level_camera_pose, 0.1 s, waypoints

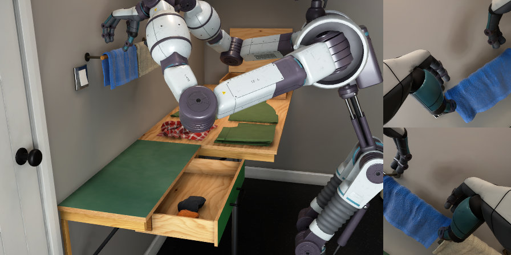R -225 180 1808, -40 91 5, -91 -41 12, 52, tips 21 22 153, 30 94 155, 6 95 155. L -283 177 1618, -38 91 18, 82 42 -39, 52, tips 21 -22 153, 30 -94 155, 6 -94 155. Base. Camera 1491, -1 31 95, 100 2 0
R444545702460591505409459512052t500500500i500500500m500500500 L429544654462591518582542461052t500500500i500500500m500500500 B500500500

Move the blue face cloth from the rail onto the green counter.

R439547703460591505409459511052m500499499 L425545656461590518582543462051
